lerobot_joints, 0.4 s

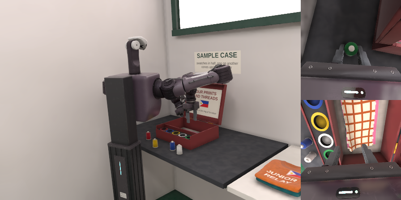R joints 124 66 -121 140 -80 8 91, 326 -243 147, 1 0 -100, 93 -36 1, 55. L joints 84 -7 -121 30 -43 50 44, 612 -83 38, -14 -54 -83, -97 24 0, 32. Torso joints 707. Base. Camera -1180 -888 653, 82 53 -21, 52 -85 -8
{"right_j1.pos": 123.9, "right_j2.pos": 66.5, "right_j3.pos": -120.8, "right_j4.pos": 139.5, "right_j5.pos": -80.4, "right_j6.pos": 8.3, "right_j7.pos": 91.3, "right_grip.pos": 50, "left_j1.pos": 84.1, "left_j2.pos": -6.7, "left_j3.pos": -120.7, "left_j4.pos": 30.5, "left_j5.pos": -43.4, "left_j6.pos": 50.0, "left_j7.pos": 44.3, "left_grip.pos": 29, "t1.pos": 706.6, "forward.pos": 0.0, "left.pos": 0.0, "turn_left.pos": 0.0}

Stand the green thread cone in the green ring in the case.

{"right_j1.pos": 124.2, "right_j2.pos": 66.5, "right_j3.pos": -120.6, "right_j4.pos": 139.7, "right_j5.pos": -80.7, "right_j6.pos": 8.7, "right_j7.pos": 91.4, "right_grip.pos": 50, "left_j1.pos": 90.1, "left_j2.pos": 3.5, "left_j3.pos": -115.9, "left_j4.pos": 46.1, "left_j5.pos": -45.3, "left_j6.pos": 44.1, "left_j7.pos": 47.1, "left_grip.pos": 25, "t1.pos": 704.7, "forward.pos": -0.1, "left.pos": -0.1, "turn_left.pos": 0.0}
